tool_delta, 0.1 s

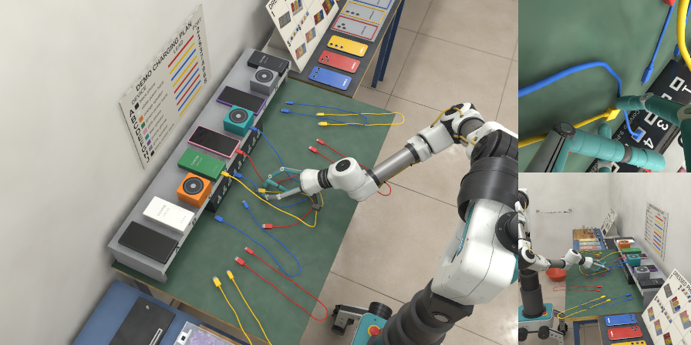R 8 1381 839, -83 55 12, -54 -84 8, 50, tips 0 53 154, 17 10 200, -18 10 199. Base. Camera 1385, -1 83 55, 100 1 0

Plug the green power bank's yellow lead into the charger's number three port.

R500501504500500500501t500500500i501500500m500500500 B500500500
